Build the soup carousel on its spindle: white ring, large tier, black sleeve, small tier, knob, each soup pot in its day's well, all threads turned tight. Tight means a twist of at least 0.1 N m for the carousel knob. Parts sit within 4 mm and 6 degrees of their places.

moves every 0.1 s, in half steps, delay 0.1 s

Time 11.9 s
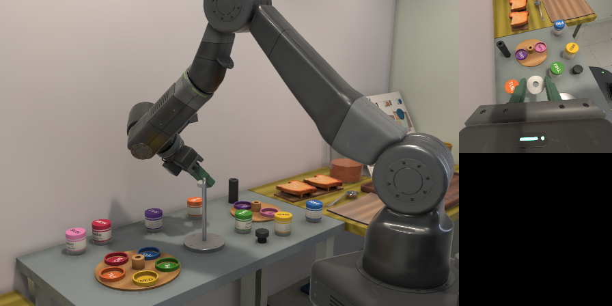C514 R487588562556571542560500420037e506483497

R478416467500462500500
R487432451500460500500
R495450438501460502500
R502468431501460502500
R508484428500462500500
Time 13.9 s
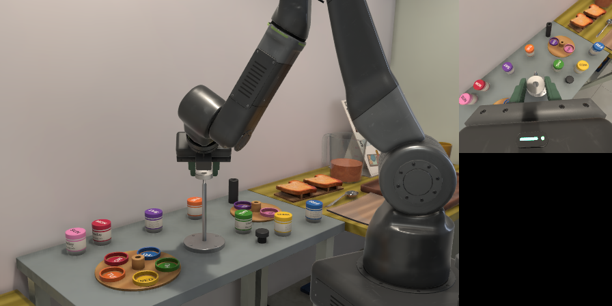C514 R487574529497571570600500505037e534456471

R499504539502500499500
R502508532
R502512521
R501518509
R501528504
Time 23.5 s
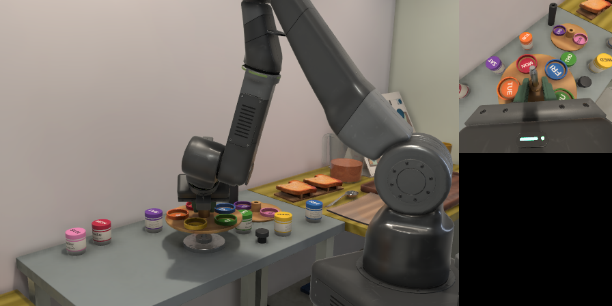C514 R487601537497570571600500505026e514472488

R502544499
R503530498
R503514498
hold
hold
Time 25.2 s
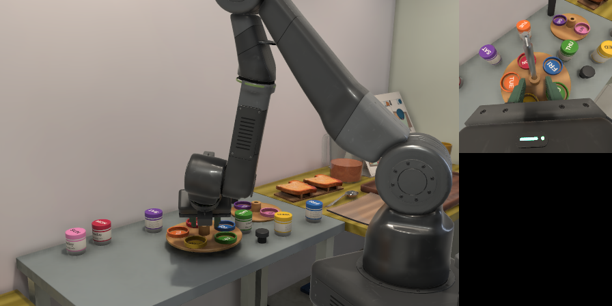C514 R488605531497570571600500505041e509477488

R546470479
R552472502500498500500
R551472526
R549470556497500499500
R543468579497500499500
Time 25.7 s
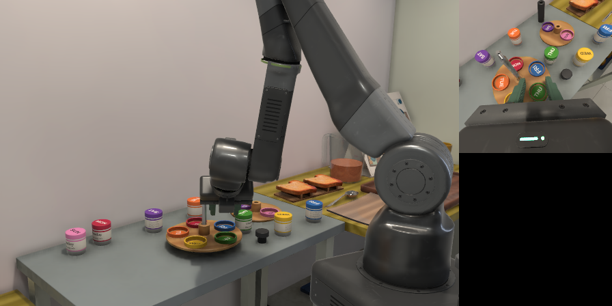C514 R500598532496571570600500506041e519468487

R533470593
R525472599500498500500
R515472603
R510476606
R506480607
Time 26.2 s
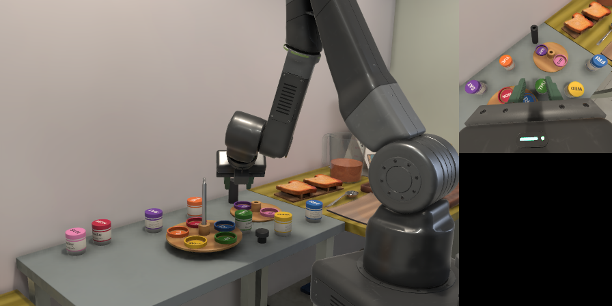C514 R507590558495572569600500507041e536463500

R503484606
R497490605503500501500
R496496606506500501500
R493506605506502501500
R492518604506502501500
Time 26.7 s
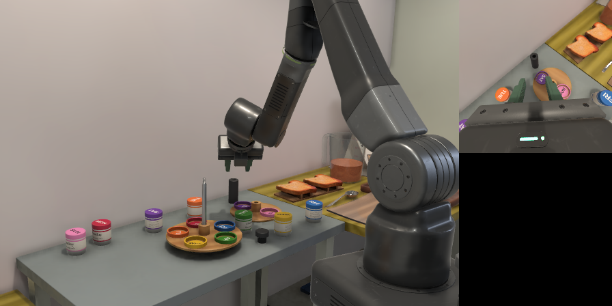C514 R506588587495571571600500506041e541467512

R492534594507502500500
R494546581507502500500
R494548557506502501500
R498540533
R501522512503500501500
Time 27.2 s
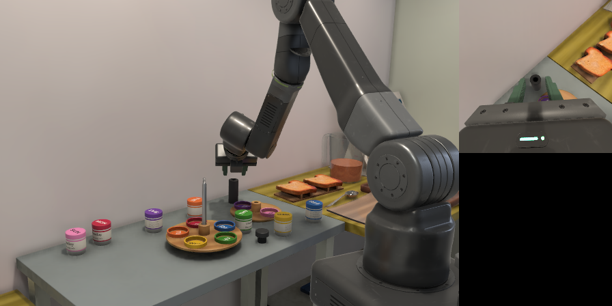C514 R505599608497568574600500504041e538480528

R501506502
hold
hold
R501512504
R499526510
R499532513
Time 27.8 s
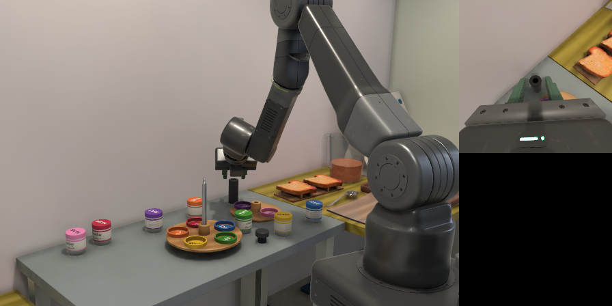C514 R505601609497567574600500505041e538484531

R499528513
R501526512
R501520509
R501512504
hold
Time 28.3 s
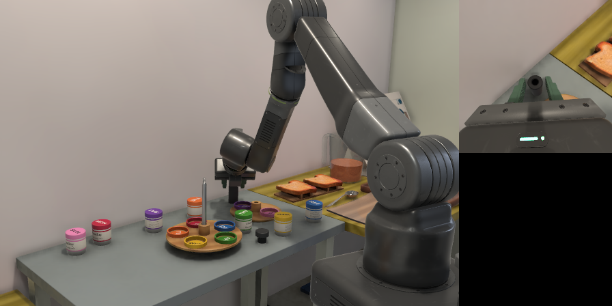C514 R504609613497567574600500504041e536491536

hold
R501498497
hold
hold
hold
R499498498
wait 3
R502498499500500500481
hold
hold
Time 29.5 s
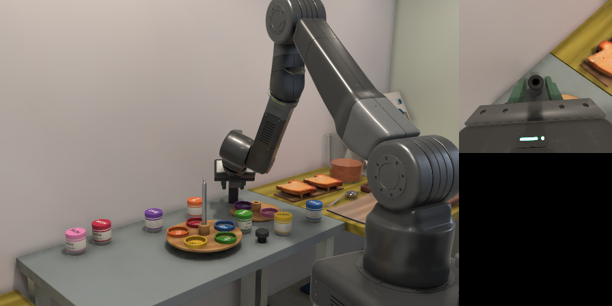C514 R504610613497567574600500505041e536491537

hold
hold
hold
R501490497
R501474497500500500492
R499456488
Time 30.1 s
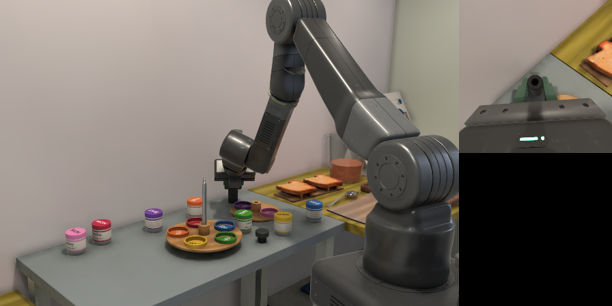C514 R504608613497567574600500505027e536489536

R494442473500498500500
R487432456500496500500
R483428437500494500500
R479428425500494500500
R479432418500494500500
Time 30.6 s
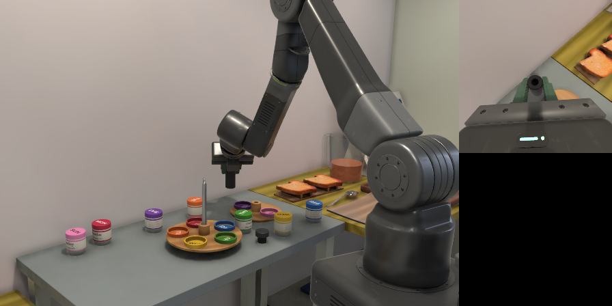C514 R501594604494567574600500507027e538478525

R479436413
R479442411500498500500
R480446408500498500500
R479450406
R479454403
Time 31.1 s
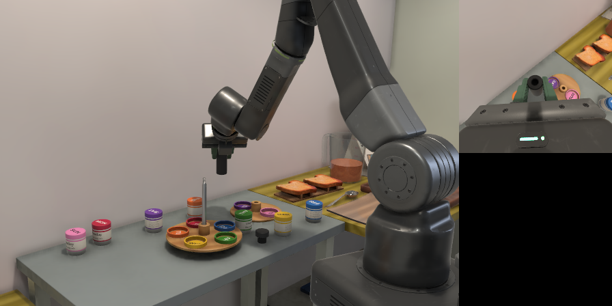C514 R495578581492567574599500511027e539464504

R481458402500502500500
R483462401500504500500
R483468398500506500500
R485474402500506500500
R487482408500506500500
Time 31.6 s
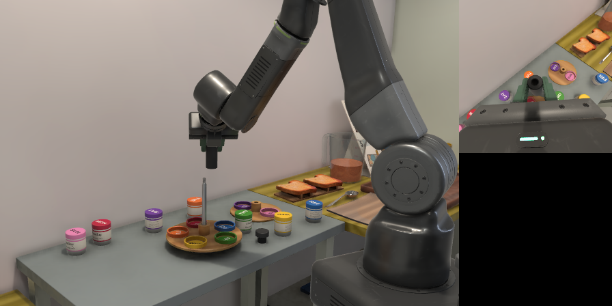C514 R490567555493567574600500509027e540455483

R490492427500506500500
R494500451
R498504475499502498500
hold
hold
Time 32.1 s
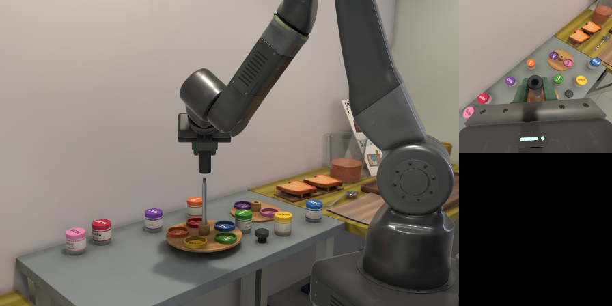C514 R487565538497567574600500505027e539454473

R500500500
R502500499
R502506499
R501518502501500502500
R501528502
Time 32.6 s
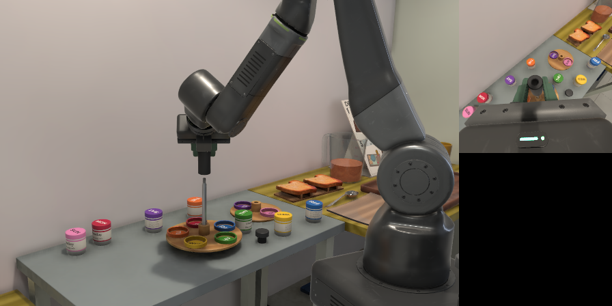C514 R487566538497567574600500505027e537455474

R501530502
R503534501498500501500
R503540501
R502556499
R502574499
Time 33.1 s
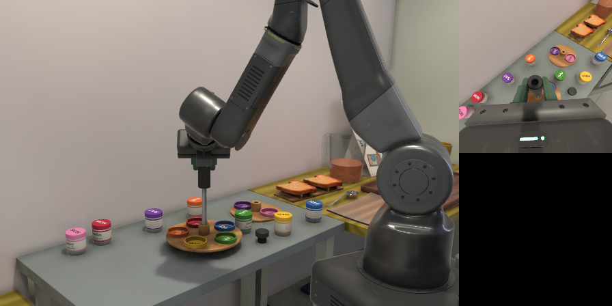C514 R487575538496567574600500505027e532458477

R503580501
R503572501
R502556499
R502540499
R502522499
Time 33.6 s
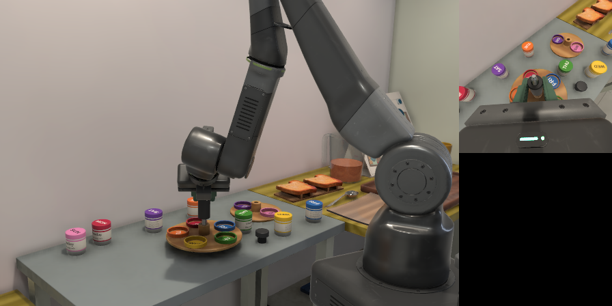C514 R487594538496567574600500504027e517469486

R503508501
hold
hold
R502502499500500500513
hold
hold
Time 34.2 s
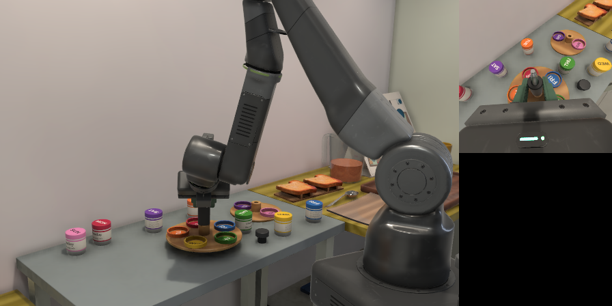C514 R487596538496567574600501504027e515471487

hold
R503492493
R505480482500502500500
R503472476500504500500
R503468479500506500500
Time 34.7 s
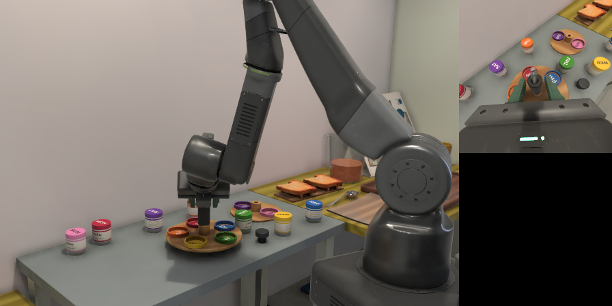C514 R487595536497567574600500504040e515470485

R502468489500506500500
R502468499500508500500
R503466515500510500500
R503464534500512500500
R509466557498514501500
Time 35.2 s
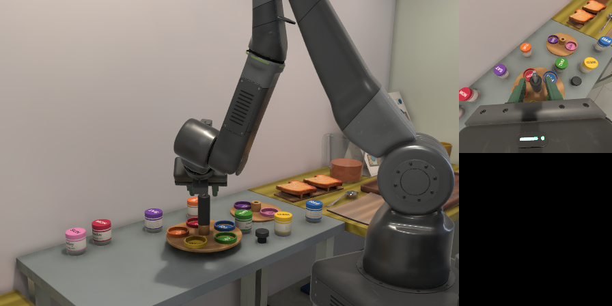C514 R487587535502567574600500497040e520465479

R517470577498518501500
R526478591498522501500
R535490597500522500500
R544504596500520500500
R552516590498518501500
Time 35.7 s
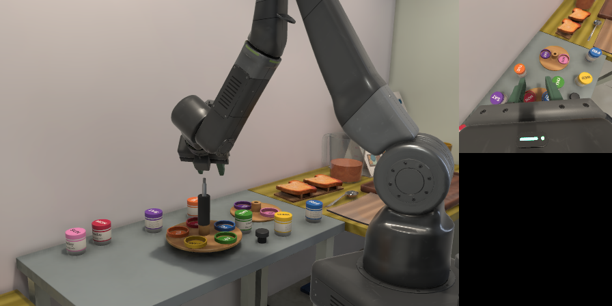C514 R492581555514568572598501480040e525464488

R558530584498518501500
R562540576500516500500
R564548568500512500500
R565556558498510501500
R560564551498508501500
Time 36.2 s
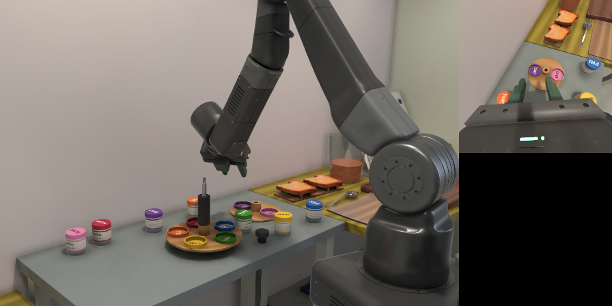C514 R507590577524569568594500466040e526471506

R554570546498506501500
R542566535498504501500
R527554523
R515534512500502500500
R506514506
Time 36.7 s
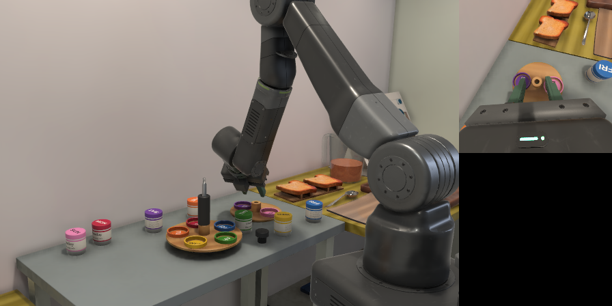C514 R519607588528571565592500461040e527483523

R503502501
hold
hold
R502510503
R504522507
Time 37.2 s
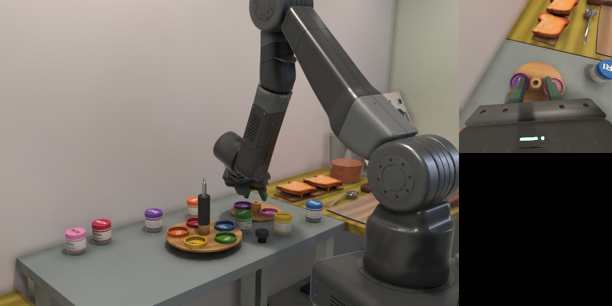C514 R520609589528571565592500460040e527485525

R506524508
R504520507
R504510502
hold
hold
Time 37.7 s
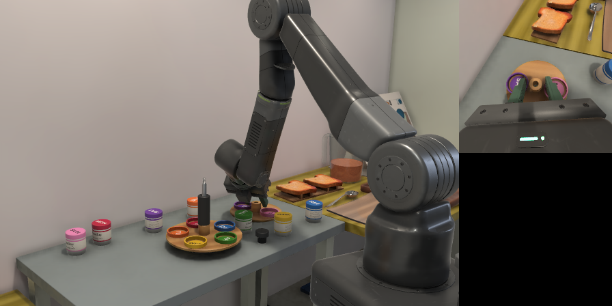C514 R521614591528571565592500460040e527489528

hold
R502500499501500502478
hold
R502500499500500500500
R502498499
hold
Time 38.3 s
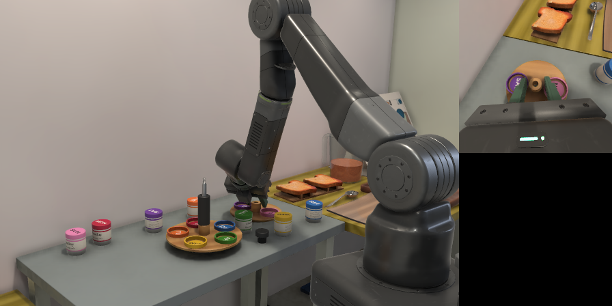C514 R521615591528571565592501460026e527489528

hold
R502488499
R500468500500496500490
R497444495500490500500
R492418488500480500500
R483404478500472500500
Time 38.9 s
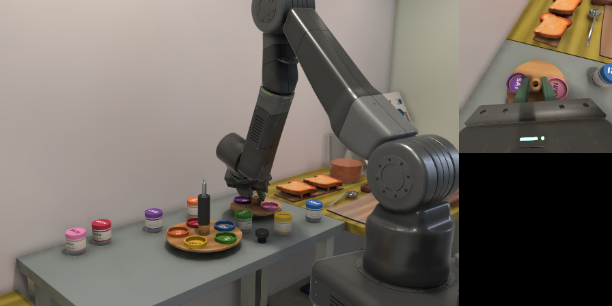C514 R520609591526571566593500463025e529484525

R475400466500466500500
R466404453501462502500
R461412442501462502500
R456424430500462500500
R448434422500462500500
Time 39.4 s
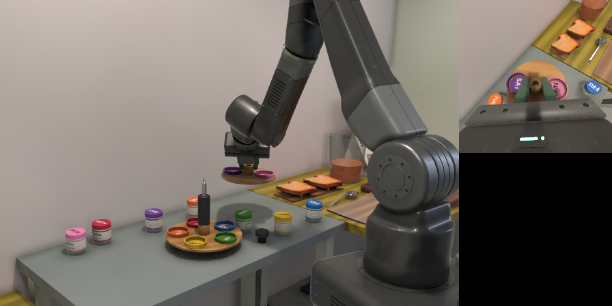C514 R513584581504571571600501494025e542464507

R447442415500464500500
R445452409500464500500
R444464405500466500500
R442474402500468500500
R444484405500474500500
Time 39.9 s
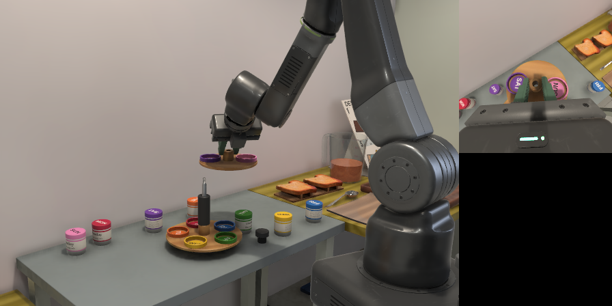C514 R499570558481571568596500527025e550453488

R449496412500478500500
R461508430498484501500
R476514456498490501500
R487514477500494500500
hold
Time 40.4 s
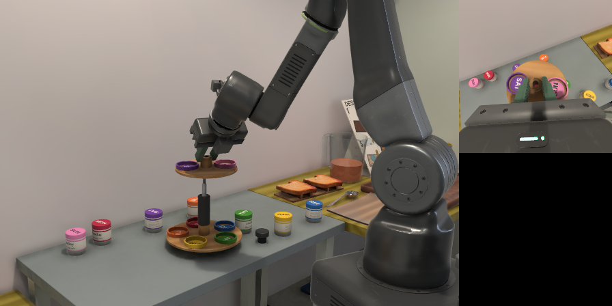C514 R487569538469571564590500544025e549451480

hold
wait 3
R503498501
hold
R503500501
hold
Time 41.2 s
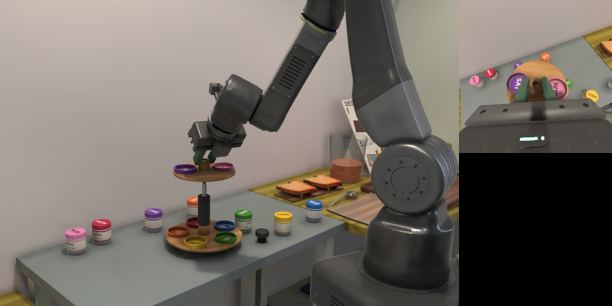C514 R486570537468571563589500545025e548452480

hold
R502510499
R501522497
R501528497
R502530499
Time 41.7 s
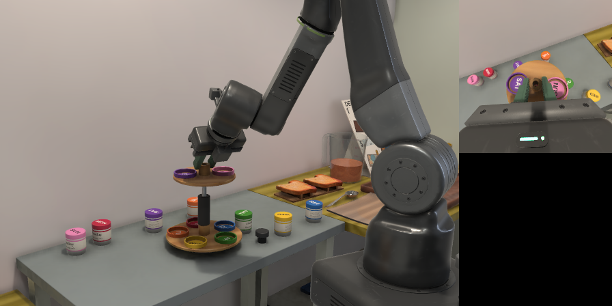C514 R486574537468571563589500545025e546453482

R502532499
R502534499
R502532499498498501500
R502526499
R502514499
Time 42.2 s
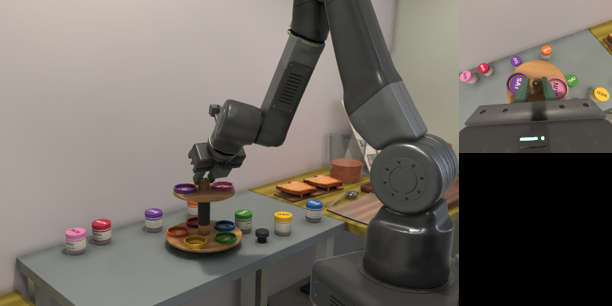C514 R486583537468571563589501545025e540457489

hold
hold
R502500499500500500520
hold
hold
hold
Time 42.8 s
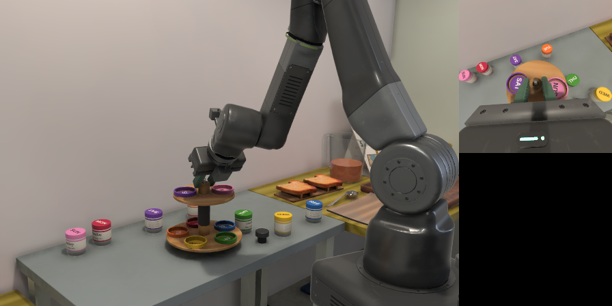C514 R486584537468571563589501545036e538458490

hold
R503498501
R503496498
R509486489500502500500
R519472478497504499500
R534462475492508496500
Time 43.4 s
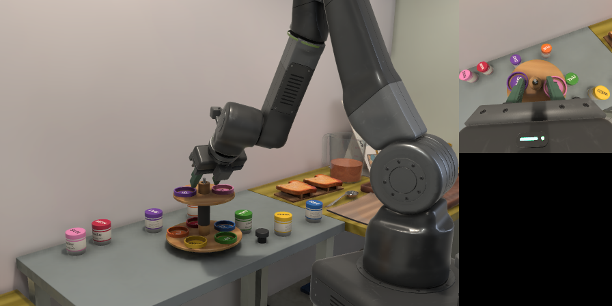C514 R487582535468571563590500545045e539457489

R549458477486512493500
R563466490480514492500
R570476501480514492500
R573490512477514491500
R575508522475516490500
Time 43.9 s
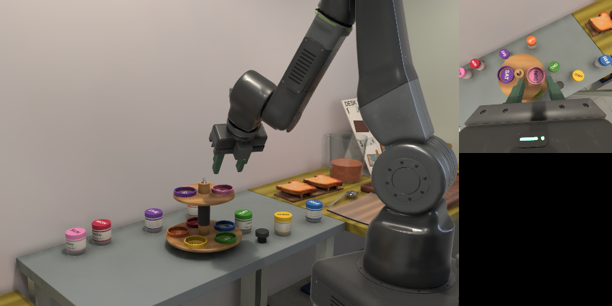C514 R502574533480582554594501535045e553449476

R574530528472516490500
R566554531467514490500
R553574525465512490500
R538588521463512488500
R527596516463508488500
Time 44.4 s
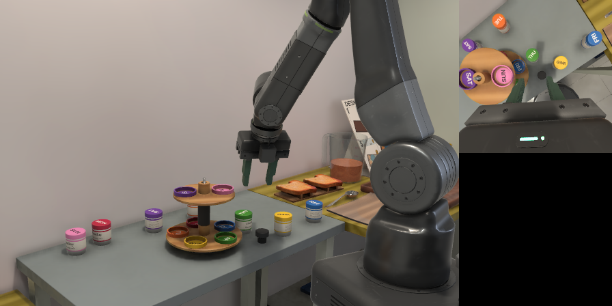C514 R518586539492595530597502523045e552451481

R517600508463504491500
R513596501467502493500
R508578497475500495500
R505552497485500496500
R502522496493500497500
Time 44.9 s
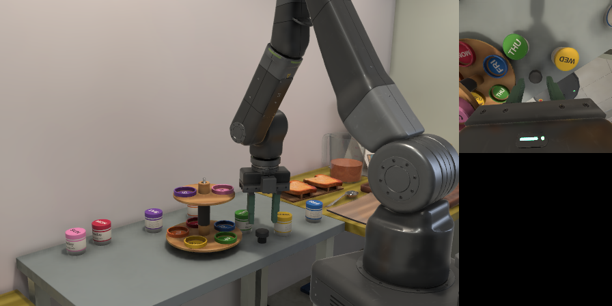C514 R522610541499600502598501520045e535465504

hold
R502498499
hold
R500504500
R500514500
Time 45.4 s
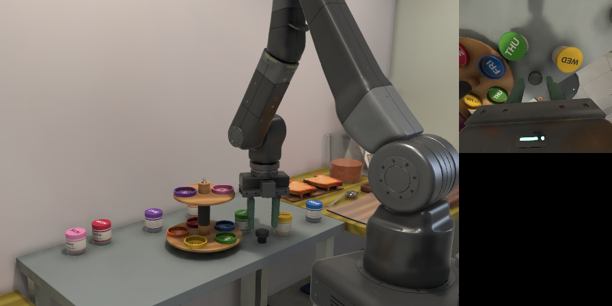C514 R522612540500600500598500520045e533468506

R501524502
R501524502
R502518499
R501508497
hold
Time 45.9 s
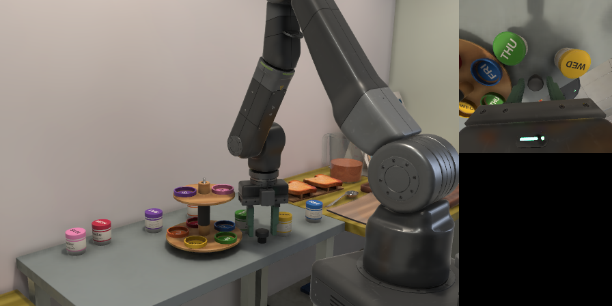C514 R522617541500600500598500520045e530471510

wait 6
R503498498500500500480
hold
hold
hold
hold
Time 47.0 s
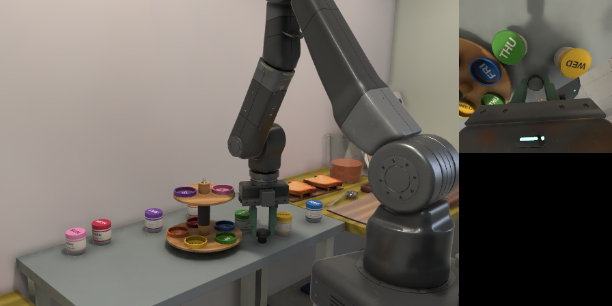C514 R522617541500600500598500520032e530471510

hold
R500494500
R502478499500498500490
R503458501
R507436503501494502500
R504420507500490500500
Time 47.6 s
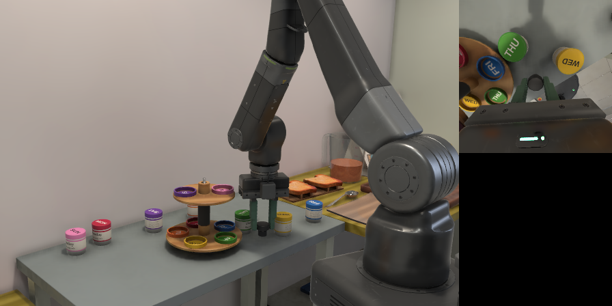C514 R522611541500600500598500521032e532468507

R501408509500488500500
R489404509500484500500
R473406503500480500500
R455414496500478500500
R437426491500478500500
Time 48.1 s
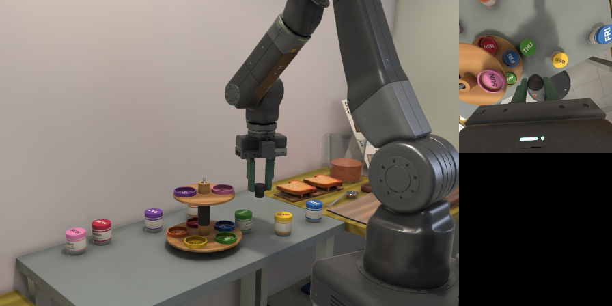C514 R518587543500600500594500535032e546456494

R424440486500476500500
R415454480500474500500
R412466476498474501500
R417478476498476501500
R431488479498480501500
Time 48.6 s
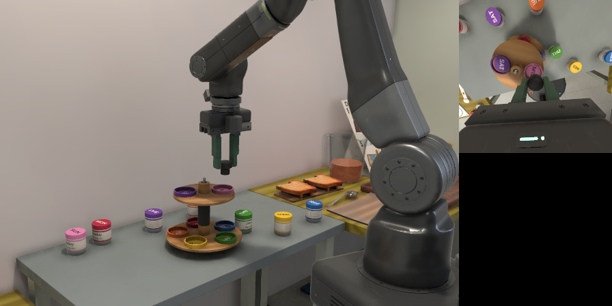C514 R497574538500600500583500556032e544454486

R451498484500488500500
R473502492500492500500
R491502497
R499500498
hold
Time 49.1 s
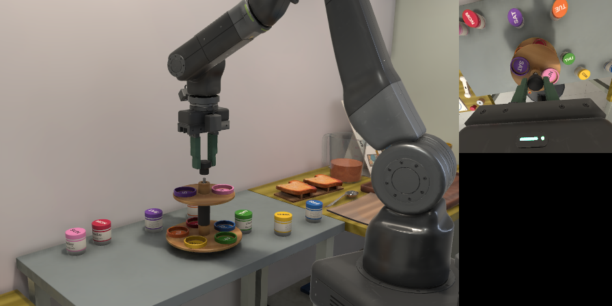C514 R487573535500600500578500563032e538456485

hold
R504500499501496502500
R504504499501488502500
R504504499500484500500
R503506498500486500500
R503508498500490500500
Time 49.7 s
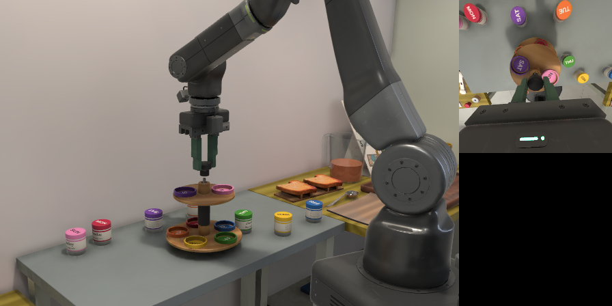C514 R487574535500600500572500569032e538456485

R503510498
R502512499
R502512499501508502500
R503512498500546500500
R503506498499588498500
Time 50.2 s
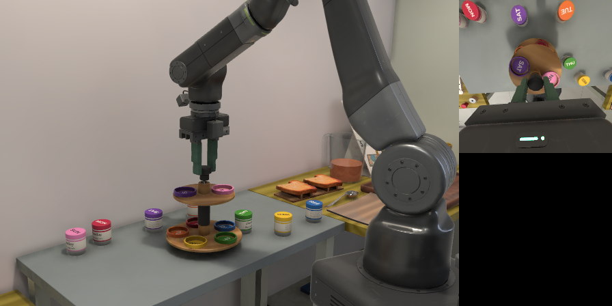C514 R487577535499600501574500567032e537457486

R505502497498610501500
R505502497498614501500
R502502496497614499500
R502502496498614501500
R502502496500614500500
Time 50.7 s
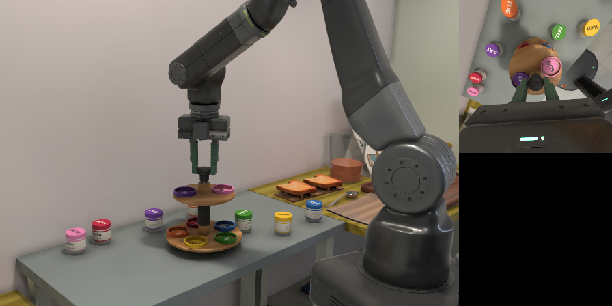C514 R487577535500600501597500475032e537457486

R502502496500616500500
R501502497498616501500
R502502499498614501500
R502502499500614500500
R502502499500614500500
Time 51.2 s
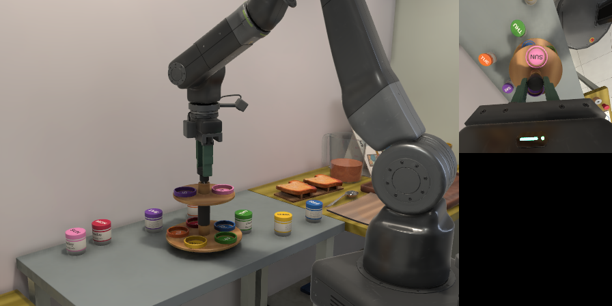C514 R487577535501600500527500404032e536458486

R502502499500614500500
R502502499500616500500
R502502499501616502500
R503502501500614500500
R503502501500614500500
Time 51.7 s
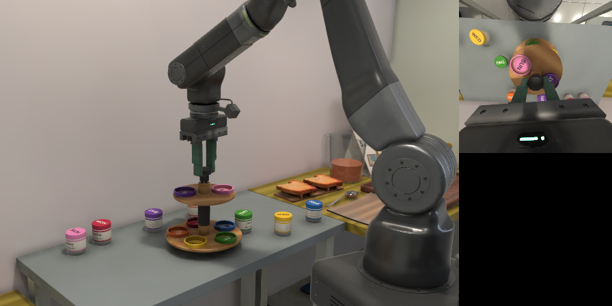C514 R487577535500600500430500428032e536458486

R503502501500614500500
R503502501500614500500
R503502501500616500500
R503502501502616499500
R504502499502614499500
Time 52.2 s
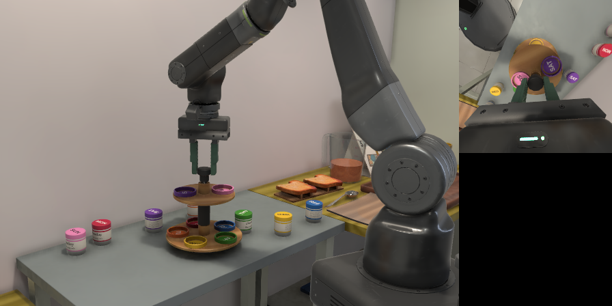C514 R487577535500600499403500524032e536458486

R504502499500614500500
R504502499500614500500
R504502499500614500500
R506502498500616500500
R506502498499616498500
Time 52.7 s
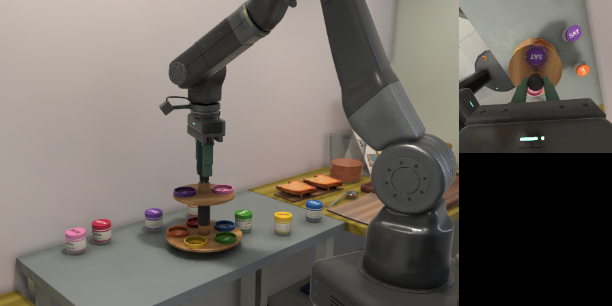C514 R487577535499600500482500598032e537457486

R506502498499606498500
R506502498500568500500
hold
R506502498499506498500
hold
